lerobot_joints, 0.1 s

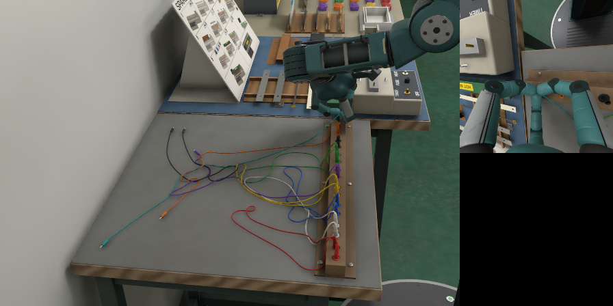R joints 11 -3 77 -58 -104 -65, 247 -178 40, -24 -33 -91, 53 75 -41, 2, tips 0 -8 136, 9 5 136, -8 5 137. Torso joints 833. Base. Camera 290 977 677, 16 -83 -54, -99 -16 -6
{"j1.pos": 10.7, "j2.pos": -2.5, "j3.pos": 77.0, "j4.pos": -57.5, "j5.pos": -104.1, "j6.pos": -64.7, "grip.pos": 1, "thumb_x.pos": 0.0, "thumb_y.pos": -8.0, "thumb_z.pos": 136.4, "index_x.pos": 8.7, "index_y.pos": 5.0, "index_z.pos": 136.5, "middle_x.pos": -8.4, "middle_y.pos": 4.9, "middle_z.pos": 136.7, "t1.pos": 833.4, "forward.pos": 0.0, "left.pos": 0.0, "turn_left.pos": 0.0}

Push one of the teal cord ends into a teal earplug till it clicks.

{"j1.pos": 10.4, "j2.pos": -2.2, "j3.pos": 75.9, "j4.pos": -57.3, "j5.pos": -103.9, "j6.pos": -63.9, "grip.pos": 0, "thumb_x.pos": 0.0, "thumb_y.pos": -3.4, "thumb_z.pos": 132.9, "index_x.pos": 1.6, "index_y.pos": 1.0, "index_z.pos": 131.0, "middle_x.pos": -1.6, "middle_y.pos": 0.5, "middle_z.pos": 130.9, "t1.pos": 833.5, "forward.pos": 0.0, "left.pos": 0.0, "turn_left.pos": 0.0}
